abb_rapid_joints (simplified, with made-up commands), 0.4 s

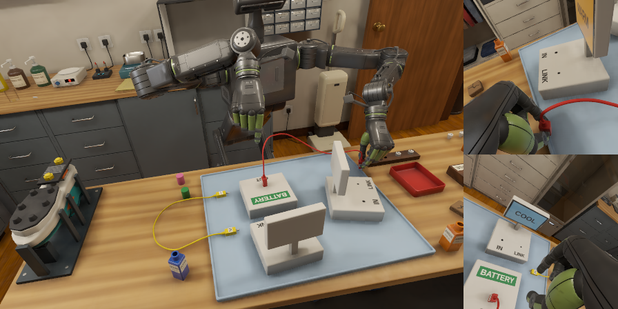R joints 110 45 -82 106 -107 100 -102, 489 -196 238, 0 1 -100, 93 -37 0, 17, tips 15 24 124, 15 69 126, 7 43 74, -10 40 66, -22 39 60. L joints 85 51 -90 107 66 -53 60, 515 147 48, -5 -30 -95, -99 16 0, 0, tips 10 -35 124, 17 -56 126, 6 -44 64, -10 -43 57, -22 -41 52. Torso joints 348. Base. Camera 1064 -431 612, -79 22 -57, 33 94 -9
T_ROB_R: MoveAbsJ [109.6,45.5,-82.4,106.3,-106.7,100.4,-102.3], v10, fine, tool0;
T_ROB_R: g_MoveTo 16.6;
T_ROB_R: Set_thumb [14.6,24.3,124.0];
T_ROB_R: Set_index [14.9,68.9,125.7];
T_ROB_R: Set_middle [6.7,42.9,73.8];
T_ROB_R: Set_ring [-10.3,40.0,65.8];
T_ROB_R: Set_little [-21.8,38.6,60.0];
T_ROB_L: MoveAbsJ [85.4,51.2,-89.6,107.2,66.1,-53.0,60.0], v10, fine, tool0;
T_ROB_L: g_MoveTo 0.0;
T_ROB_L: Set_thumb [10.1,-35.1,123.6];
T_ROB_L: Set_index [17.2,-55.6,125.8];
T_ROB_L: Set_middle [6.3,-44.3,64.2];
T_ROB_L: Set_ring [-10.2,-42.6,57.3];
T_ROB_L: Set_little [-22.0,-41.4,52.0];
Set_torso [348.0];
Set_base [0.0,0.0,0.0];

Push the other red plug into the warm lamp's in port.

T_ROB_R: MoveAbsJ [109.6,45.6,-82.3,106.3,-106.6,100.4,-102.4], v10, fine, tool0;
T_ROB_R: g_MoveTo 16.5;
T_ROB_R: Set_thumb [14.8,24.1,124.0];
T_ROB_R: Set_index [14.8,68.6,125.6];
T_ROB_R: Set_middle [6.6,43.1,73.4];
T_ROB_R: Set_ring [-10.3,40.0,65.6];
T_ROB_R: Set_little [-21.5,38.6,60.0];
T_ROB_L: MoveAbsJ [91.9,41.7,-85.9,101.1,63.2,-61.7,74.6], v300, fine, tool0;
T_ROB_L: Set_thumb [20.0,-60.9,112.7];
T_ROB_L: Set_index [20.9,-30.5,113.9];
T_ROB_L: Set_middle [6.3,-44.8,63.1];
T_ROB_L: Set_ring [-10.1,-43.6,56.0];
T_ROB_L: Set_little [-21.8,-41.9,51.4];
Set_base [0.0,0.1,0.0];
